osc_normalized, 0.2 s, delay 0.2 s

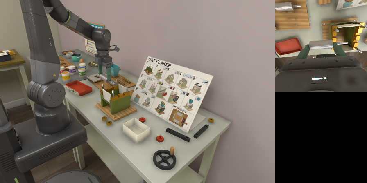R 391 53 1037, 0 1 -100, -1 -100 -1, 81. Base. Camera -84 -776 1431, 59 66 -47, 76 -66 2

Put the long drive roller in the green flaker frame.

[-0.048, -0.240, 0.037, 0.000, 0.000, 0.000, -0.28, 0.000, 0.000, 0.000]
